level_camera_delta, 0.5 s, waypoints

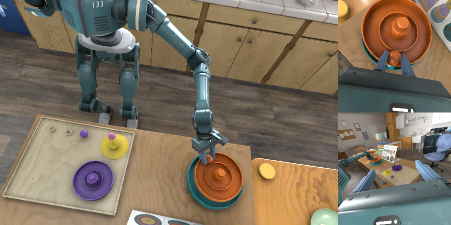R -600 586 694, 62 7 -78, -77 -9 -63, 110. L 259 897 309, 27 84 -47, -86 -1 -51, 34. Base. Camera 1790, 9 86 50, 99 -10 0

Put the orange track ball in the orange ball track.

R500501500 L500506500500500500512 B500500500
